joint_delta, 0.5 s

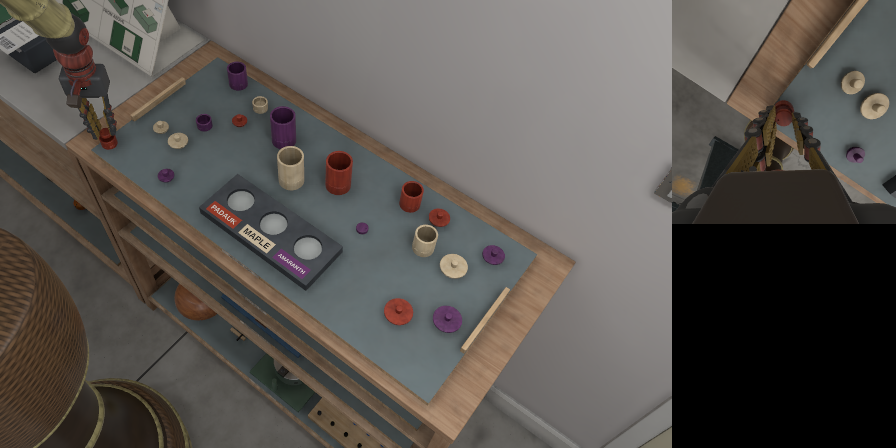R joints -3 28 37 87 0 28 -14, 591 32 76, 0 0 -100, 31 -95 0, 25. Torso joints 419. Base. Camera -273 -761 1232, 55 13 -83, 28 -96 3

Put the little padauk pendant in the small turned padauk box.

R500511507495499482501515
